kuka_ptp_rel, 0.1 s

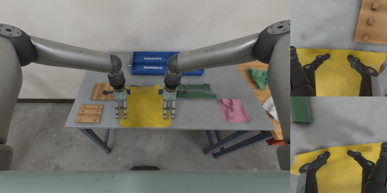R joints 99 20 -128 93 -54 5 -18, 537 -131 28, 1 -1 -100, -100 -1 -1, 45, tips 0 -32 145, 23 102 129, 0 30 147, -23 103 129. L joints 97 21 -127 92 -55 4 -19, 540 133 25, 2 0 -100, 100 0 2, 45, tips 0 32 145, 23 -103 129, 0 -30 147, -23 -102 129. Torso joints 814. Base. Head 0 54. Camera 129 0 670, 58 0 -82, 0 -100 0

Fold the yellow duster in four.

R: PTP_REL {A1 -0.24, A2 -0.12, A3 -0.05, A4 -0.23, A5 0.11, A6 -0.09, A7 -0.06}
R: GRIP(45.0)
L: PTP_REL {A1 -0.25, A2 -0.03, A3 -0.07, A4 -0.17, A5 0.15, A6 -0.14, A7 -0.10}
L: GRIP(45.7)
